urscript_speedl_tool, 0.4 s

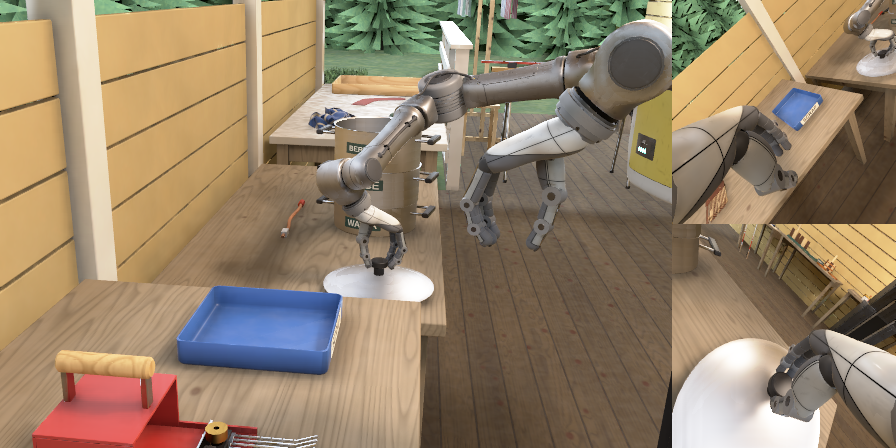R 111 588 1500, -1 100 2, 96 0 28, 33, tips 14 25 134, 25 74 136, 6 74 135, -11 70 132. L 211 268 775, 0 100 0, 89 0 -45, 32, tips 15 -27 134, 25 -75 135, 6 -75 136, -11 -75 131. Base. Camera 660, 1 32 95, 100 -2 0

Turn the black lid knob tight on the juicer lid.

speedl(in_tool([-0.001, 0.001, 0.008, 0.00, 0.01, 1.91]), a=5) # right
rq_move(215) # right
set_thumb([0.003, 0.038, -0.014]) # right
set_index([-0.003, -0.026, -0.009]) # right
set_middle([0.000, -0.015, -0.006]) # right
set_ring([0.000, -0.005, 0.000]) # right
speedl(in_tool([0.000, 0.000, 0.000, 0.00, 0.00, 0.00]), a=5) # left
rq_move(178) # left
set_thumb([0.000, 0.000, 0.000]) # left
set_index([0.000, 0.000, 0.000]) # left
set_middle([0.000, 0.000, 0.000]) # left
set_ring([0.000, 0.000, 0.000]) # left
set_base([0.000, 0.000, 0.000])
